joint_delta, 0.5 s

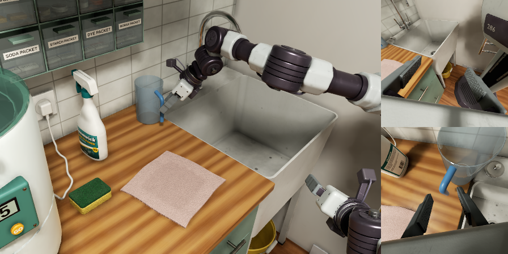R joints 106 -10 103 75 62 -9 40, 704 -413 435, 55 -15 -82, -28 -96 -1, 55. L joints 59 51 -33 137 -63 30 -120, 330 46 502, -21 -86 -46, -85 39 -35, 104. Torso joints 657. Camera 715 572 1048, -8 -81 -58, -100 6 7

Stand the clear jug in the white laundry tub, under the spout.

R465524518436461499539500 L500500500501500500501500
